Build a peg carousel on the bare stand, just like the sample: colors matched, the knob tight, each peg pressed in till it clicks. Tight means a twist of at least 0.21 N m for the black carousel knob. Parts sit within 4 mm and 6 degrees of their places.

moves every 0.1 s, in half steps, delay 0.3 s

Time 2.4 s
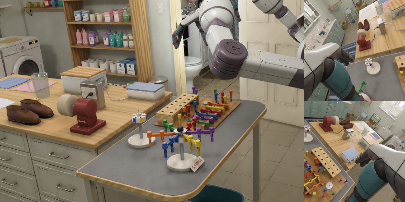C521 R599606841498600501402498518119t521486652i530630654m506630655e706632830 L534607711499600500598501482119t521514652i530370654m506370654e555601601

R500454500e508448498 L502454501e509464504
R500458500e509450497 L500458500e510464502
R500462500e511454498 L500464500e512468501
R502460501e514452497 L500460500e513468502
R501460498e515448496 L502460501e515468503
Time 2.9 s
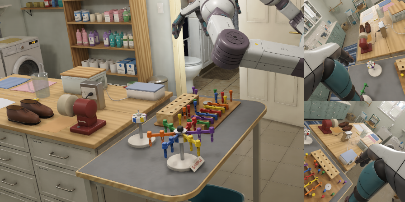C521 R600595841498600501402498518119t521486652i530630654m506630655e708619830 L535595711498600501598502482119t521514652i530370654m506370654e557592602

R501460498e518444495 L501460498e516466501
R500460500e521440495 L501460498e519468501
R499460502e523434494 L498462499e522470503
R497466501e527430492 L497470501e525472503
R496478499500500500500e529436493 L496482502499500497500e525482503
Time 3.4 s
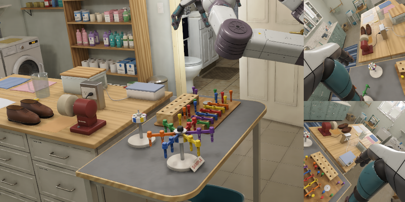C521 R600585840499600501402498518119t521486652i530630654m506630655e711605829 L535585711498600501598502482119t521514652i530370654m506370654e560584603

R494490501e521452495 L494494501e516500509
R492504502499500497500 L493506503e505518511
L493512503e497522508
L496502502500500500500
R500494500
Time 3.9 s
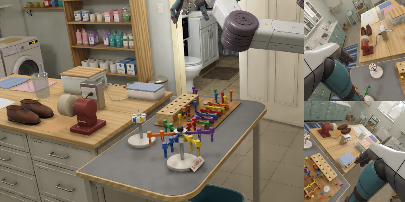C521 R600577841499600501402499518119t521486652i530630654m506630655e717589827 L535578711499600501598501482119t521514652i530370654m506370654e566578604

hold
hold
B501502499
B506506497
B511511495
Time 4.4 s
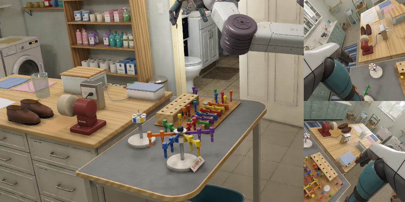C521 R598579841500600500402500518119t521486652i530630654m506630655e717587827 L533580711500600500598500482119t521514652i530370654m506370654e566581605

B517516493
B522521491
B527526488
B531530486
B535533485
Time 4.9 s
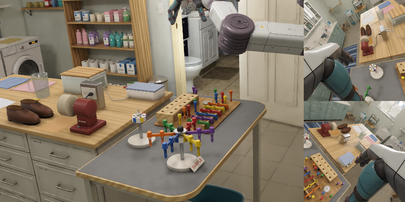C521 R597579840500600500402500520119t521486652i530630654m506630655e715588824 L530579711500600500598500481119t521514652i530370654m506370654e561581604

B537536484
B539537483
B540538482
B541538482
B540538482
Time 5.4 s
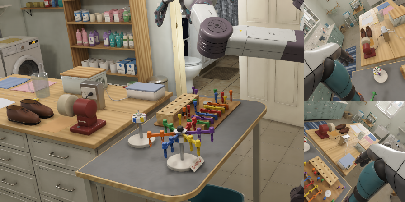C521 R587578832500600500403500524119t521486652i530630654m506630655e705588811 L514579706500600500597500476119t521514652i530370654m506370654e540581598

B539537483
B537535484
B534533485
B530529487
B526525489
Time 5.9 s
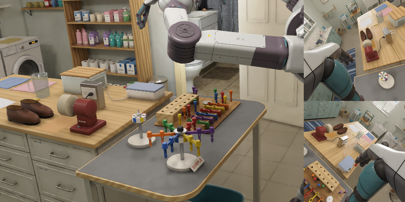C521 R574578823500600501405500530119t521486652i530630654m506630655e690588795 L493580702500600500595500470119t521514652i530370654m506370654e513581593

B521520491
B516516493
B510511495
B505505497
hold
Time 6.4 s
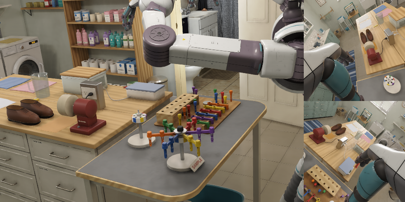C521 R564578817500600501406500535119t521486652i530630654m506630655e679587784 L478580700500600501594500466119t521514652i530370654m506370654e493581591

hold
hold
hold
hold
hold
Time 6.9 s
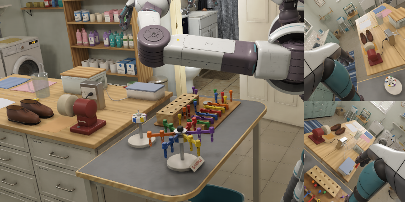C521 R563578817500600501407500535119t521486652i530630654m506630655e677587782 L476579700500600501594500465119t521514652i530370654m506370654e489581590

hold
hold
hold
hold
Rt500502501i500498501m500497500 L499508480e497492473
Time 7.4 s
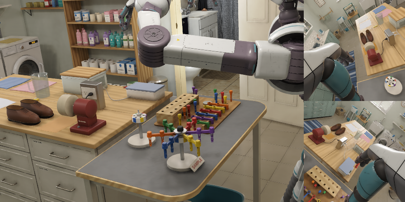C521 R563578816500600501406500535119t521486652i530630654m506630655e677587782 L475580700500600501594500465119t521514652i530370654m506370654e489581590

Rt500506501i500494501m500494500 L498518457e495482438
Rt500509501i500491501m500491500 L497530420e494462386
Rt500510501i500490500m500490500 L499542390e497466357
Rt500510500i500490500m500489500 L499550368e497500350
Rt500510500i500490500m500489500 L500554364e502534357
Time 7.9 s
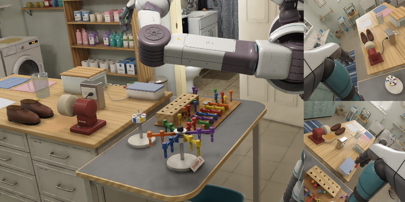C521 R563579817500600500407500535117t521489653i530627654m506627654e677587782 L476581697499600500594501465119t521514652i530370654m506370654e488579585

Rt500511500i500490500m500489500 L500558364e508550359
Rt500511500i500490500m500489500 L499558365e518550359
Rt500511500i500490500m500489500 L499558365e527548360
Rt500510500i500489500m500489500 L500556364e539546359
Rt500510500i500489500m500489500 L501554362e549544359
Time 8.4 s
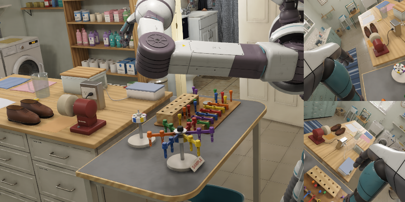C521 R563578816500600500406500535084t522505653i530610655m506610654e677588782 L476594666499600501594502465119t521514652i530370654m506370654e489581549

Rt500509500i500489500m500489500 L500554364e561540360
Rt500509500i500489500m500489500 L500558371e565550372
Rt500509500i500494500m500495500 L498550380
Rt500499500i500498500m500499500 L498550380
Rt501509498i500492498m500496499 L500554371
